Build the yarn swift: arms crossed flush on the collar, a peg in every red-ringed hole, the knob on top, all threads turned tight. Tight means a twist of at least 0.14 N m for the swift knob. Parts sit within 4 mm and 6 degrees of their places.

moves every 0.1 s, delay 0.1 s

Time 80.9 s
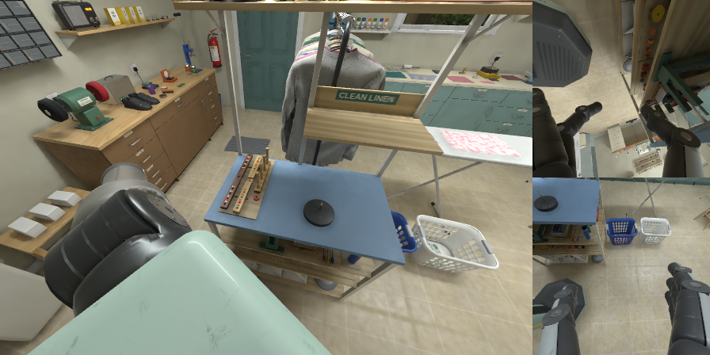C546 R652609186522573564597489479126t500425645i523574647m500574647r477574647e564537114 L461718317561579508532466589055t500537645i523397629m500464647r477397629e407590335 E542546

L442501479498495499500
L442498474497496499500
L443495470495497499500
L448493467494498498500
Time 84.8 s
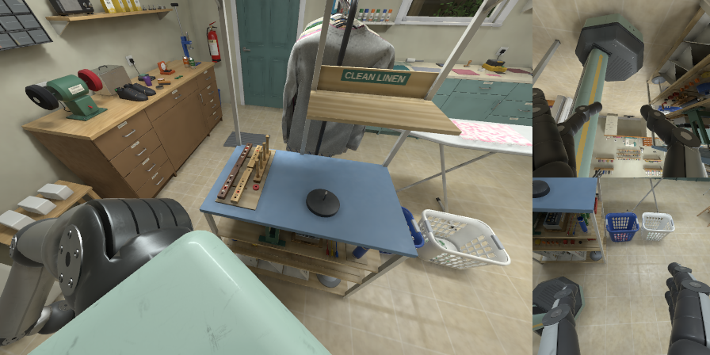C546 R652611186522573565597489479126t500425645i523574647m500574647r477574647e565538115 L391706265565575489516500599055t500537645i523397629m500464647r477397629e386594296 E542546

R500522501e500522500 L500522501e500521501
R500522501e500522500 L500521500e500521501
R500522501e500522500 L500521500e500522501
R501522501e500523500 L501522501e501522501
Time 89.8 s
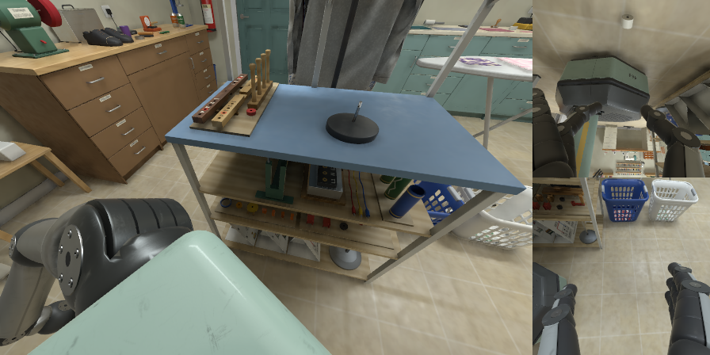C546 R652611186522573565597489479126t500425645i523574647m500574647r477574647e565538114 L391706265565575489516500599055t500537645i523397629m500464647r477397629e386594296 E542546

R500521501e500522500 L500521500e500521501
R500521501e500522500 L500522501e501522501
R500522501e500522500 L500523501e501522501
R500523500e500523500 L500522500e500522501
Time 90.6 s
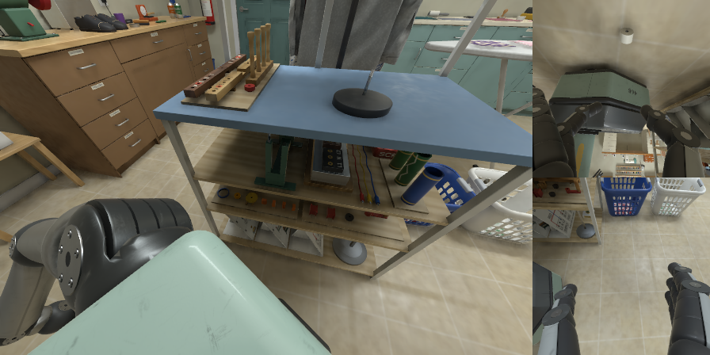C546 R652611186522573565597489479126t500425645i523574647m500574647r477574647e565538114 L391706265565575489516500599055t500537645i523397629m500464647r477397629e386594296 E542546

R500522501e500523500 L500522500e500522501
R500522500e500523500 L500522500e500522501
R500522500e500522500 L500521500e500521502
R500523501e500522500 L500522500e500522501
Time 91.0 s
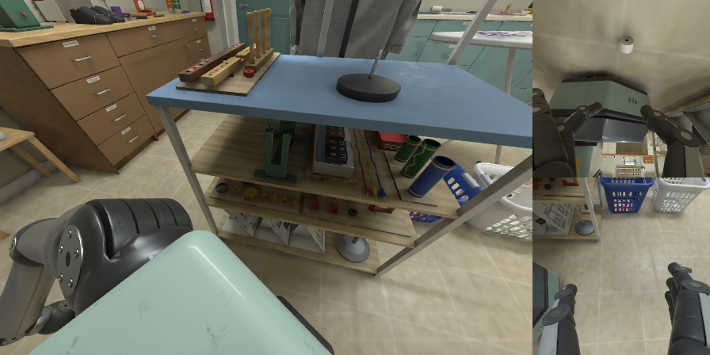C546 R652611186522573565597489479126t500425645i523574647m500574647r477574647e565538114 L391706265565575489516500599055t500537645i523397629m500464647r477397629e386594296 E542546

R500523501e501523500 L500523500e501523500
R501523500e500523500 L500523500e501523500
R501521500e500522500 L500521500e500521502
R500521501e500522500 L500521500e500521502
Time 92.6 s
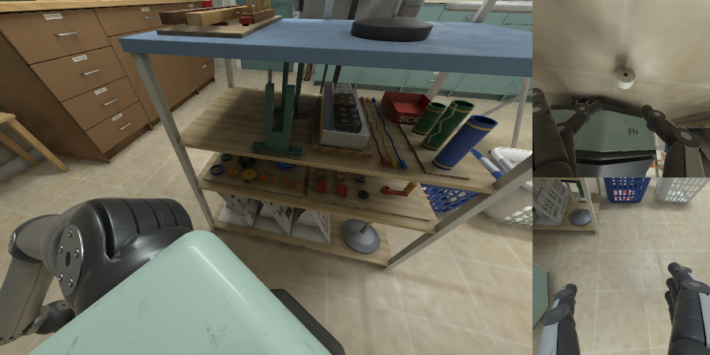C546 R652610186522573565597489479126t500425645i523574647m500574647r477574647e565537114 L391704265565575489516500599055t500537645i523397629m500464647r477397629e386593298 E542546

L501503500
L504512501
L507521502500500501500
L508527502499501501500
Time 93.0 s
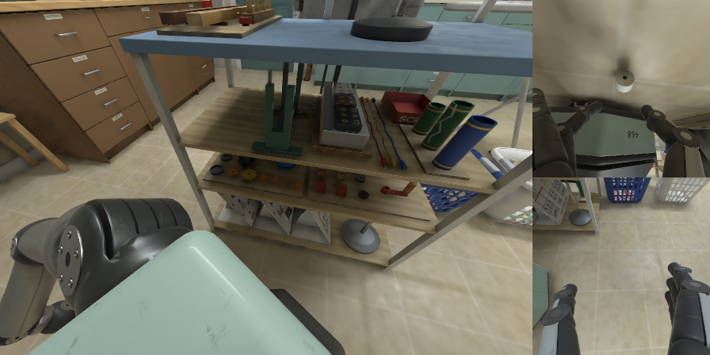C546 R652610186522573565597489479126t500425645i523574647m500574647r477574647e565537114 L393708266565575490516500599055t500537645i523397629m500464647r477397629e386594296 E542546

L508527502
L508524501
L507519499
L506515499
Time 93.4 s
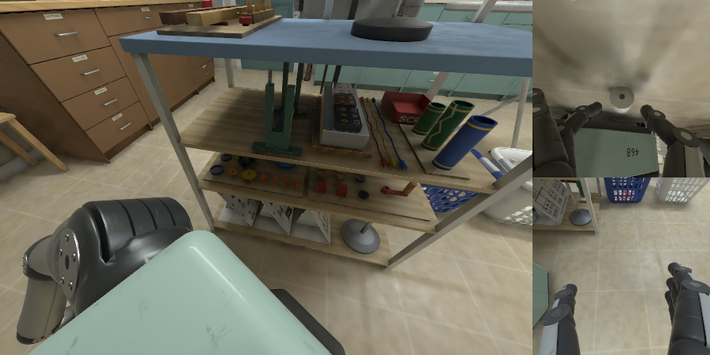C546 R652610186522573565597489479126t500425645i523574647m500574647r477574647e565537114 L396719266565575488517500599055t500537645i523397629m500464647r477397629e390602292 E542546

L503510499
L501505500
hold
hold
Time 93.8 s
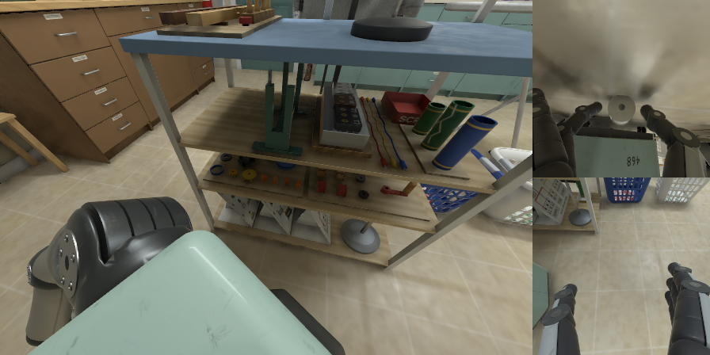C546 R652610186522573565597489479126t500425645i523574647m500574647r477574647e565537114 L397722266565575488517501599055t500537645i523397629m500464647r477397629e391605289 E542546

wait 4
L500500499
hold
hold
hold
Lt500497500m500503500
Lt500494500m500506500
Lt500490500m500510500
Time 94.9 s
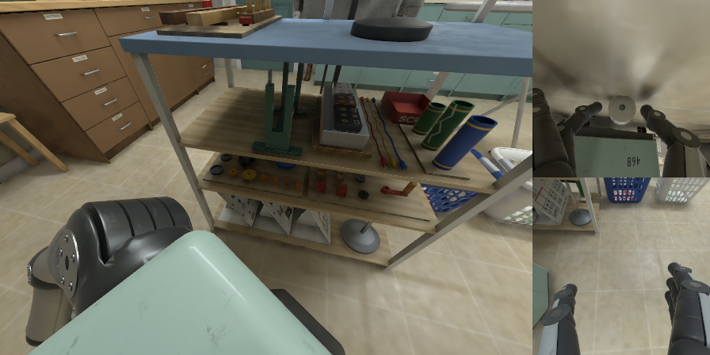C546 R652610186522573565597489479126t500425645i523574647m500574647r477574647e565537114 L397723265564576488517501599055t500537645i523397629m500465647r477397629e391605288 E542546

Lt500488500m500511500
Lt500494499m500509498
Lt500499500m500501500
Lt500499500m500501500
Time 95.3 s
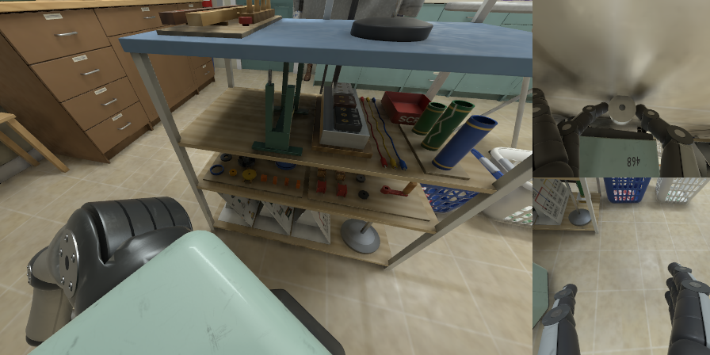C546 R652610186522573565597489479126t500425645i523574647m500574647r477574647e565537114 L397723265564576488517501599034t500527645i523397629m500475646r477397629e391605288 E542546

Lt500490498i500501501m500513497r500501501
Lt500479493i500504503m500530488r500504503
Lt500471488i500507506m500540479r500507506
L500497500t500475490i500507505m500535482r500507505
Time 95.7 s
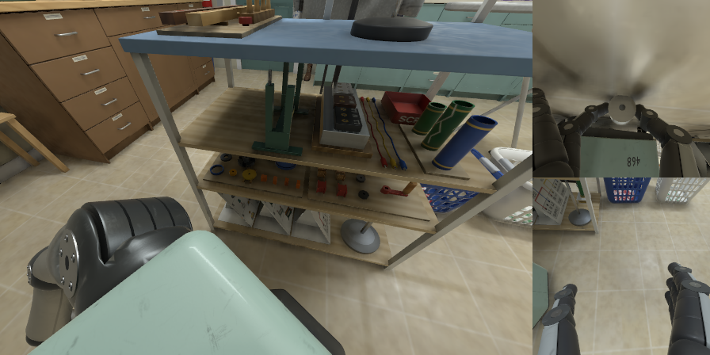C546 R652610186522573565597489479126t500425645i523574647m500574647r477574647e565537114 L397723265564576488517501599030t500525645i523399630m500478646r477399630e391605288 E542546

L499491500t500478492i500506505m500531486r500506505
L499483500t500482494i500506505m500527489r500506505
L499474501t500484494i500507504m500525490r500507504
L500471501t500485495i500506504m500523491r500506504
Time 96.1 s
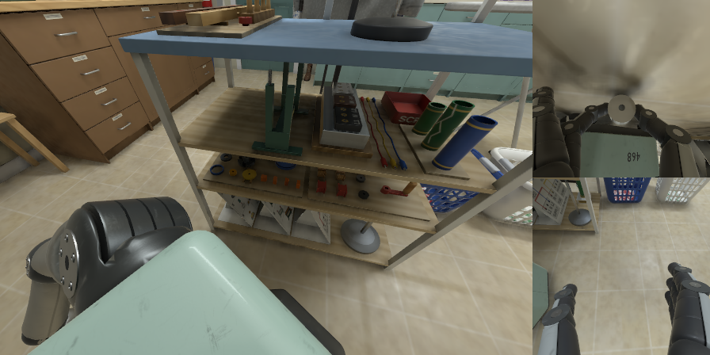C546 R652610186522573565597489479126t500425645i523574647m500574647r477574647e565537114 L397719265564576488517500599029t500524644i523406636m500478646r477406636e390602292 E542546

L500474500t500486496i500505503m500522492r500505503
L500481500i500507504m500521492r500507504
L500490500t500487496i500506503m500521493r500506503
Lm500520493
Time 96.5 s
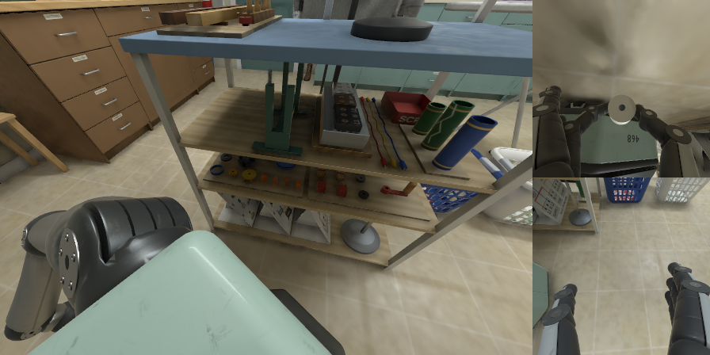C546 R652610186522573564597489479126t500425645i523574647m500574647r477574647e565537114 L397708266564576488517500598029t500525645i523413641m500478646r477413641e388593302 E542546

Li500504502m500519493r500504502
Lt500488496i500504502r500504502
L500499500m500518494
R500498500 L500497500
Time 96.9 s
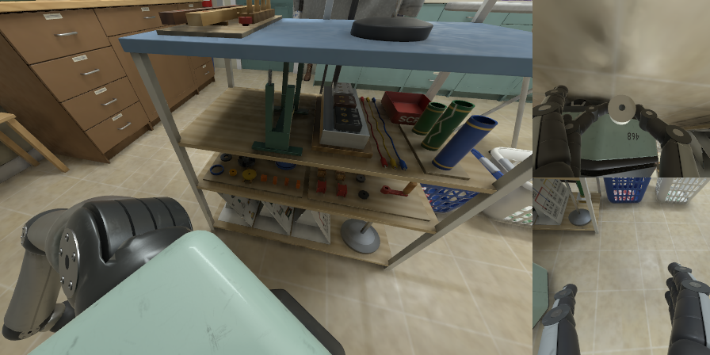C546 R652610186522573564597489479126t500425645i523574647m500574647r477574647e565537114 L397707266565575488517500598030t500525645i523420644m500478646r477420644e387593302 E542546

R500494500e500494500 L500494500i500502501r500502501e502497500
R500491500e500490500 L500491500t500488497e502493499
R500488501e501487500 L500488500e501489499
R500485501e500485500 L500485500e500485500
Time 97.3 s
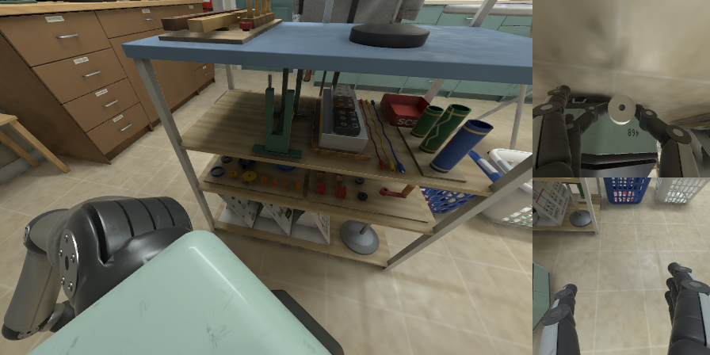C546 R652610186522573564597489479126t500425645i523574647m500574647r477574647e565538114 L397708265565575488517501598030t500525645i523422645m500478646r477422645e388594302 E542546

R500482500e500482500 L500482501e500482500
R500480500e500480500 L500479500t500489496m500517494e500479500
R501477500e500478500 L500476501t500489497m500516495e500477501
R501474500e499476500 L500474500e499475503
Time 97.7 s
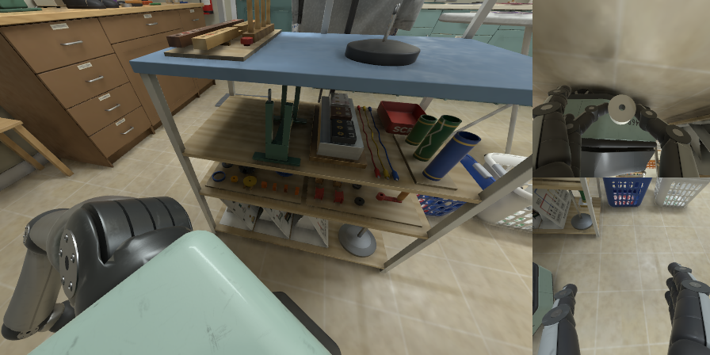C546 R652609186522573564597489479126t500425645i523574647m500574647r477574647e565539114 L397707265565575488517501598030t500525645i523422645m500478646r477422645e388595302 E542546

R500475500e499478500 L500476500e499477503
R500479501e499481500 L500479500t500490497e500480501
R500481501e500481500 L500480500e500481500
R500482501e501482500 L500482500e500482499
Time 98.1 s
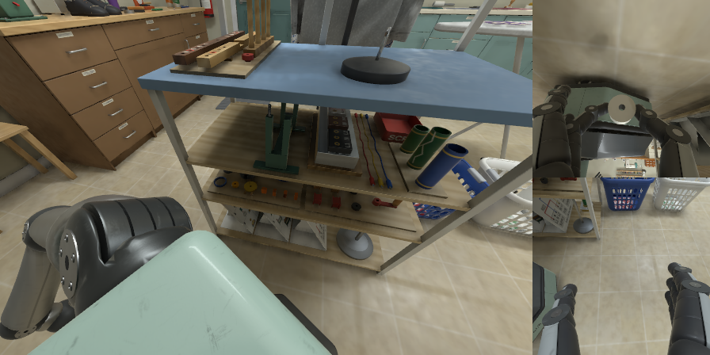C546 R652608186522573564597489479126t500425645i523574647m500574647r477574647e564538114 L397706266565575488517500598030t500525645i523422645m500478646r477422645e388594303 E542546

R501481500e500482500 L500481500e500481499
R501480500e500480500 L501479500e500480500
R500479500e500479500 L501478500e500479501
R500480501e500480500 L500480500e500480499
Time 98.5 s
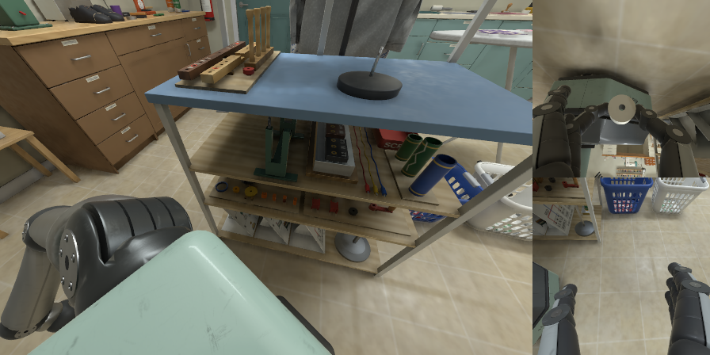C546 R652608186522573564597489479126t500425645i523574647m500574647r477574647e564538114 L397706266565575488517500598030t500525645i523422645m500478646r477422645e388594303 E542546

R500479501e500480500 L499480500e500480499
R500480500e500480500 L500480500e500480500
R500481500e500480500 L500480500e500481500
R500481500e500480500 L500480500e500481500
